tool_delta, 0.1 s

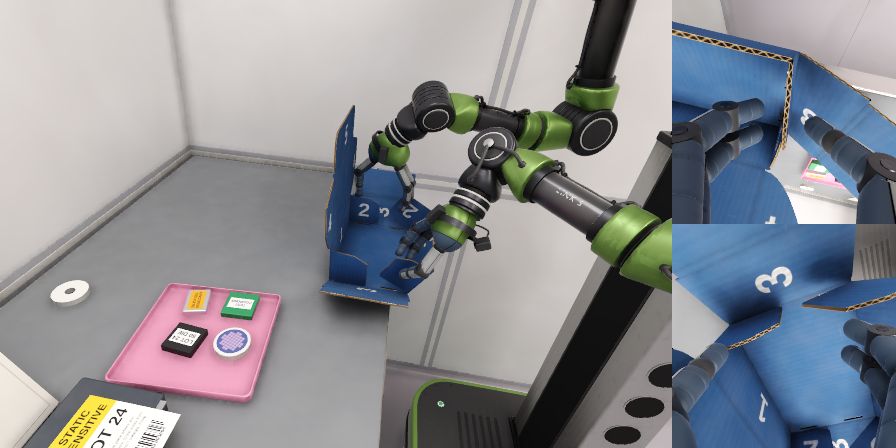R 130 425 804, -3 100 1, 90 3 -44, 91, tips 0 -54 146, 12 54 147, -12 54 147. L 155 433 572, -48 85 21, -15 16 -98, 32, tips 0 25 145, 12 -24 146, -12 -24 146. Base. Camera 512, 3 53 85, 100 -6 0

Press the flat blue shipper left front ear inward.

R501502506496501500497t500503502i500500500m500500500 L505501497500501499501t500500500i500501500m500500500 B500500500
